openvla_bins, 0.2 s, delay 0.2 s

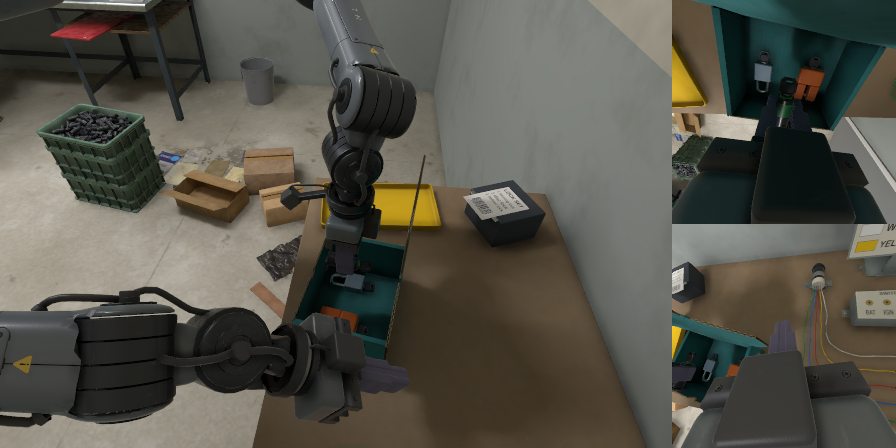R 66 180 468, 81 33 49, 11 73 -67, 0. L 19 61 678, -1 71 70, -27 67 -69, 21. Base. Camera 651, 1 -71 -70

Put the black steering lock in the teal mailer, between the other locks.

128 128 128 128 128 128 0 128 147 147 128 128 128 0 128 128 128
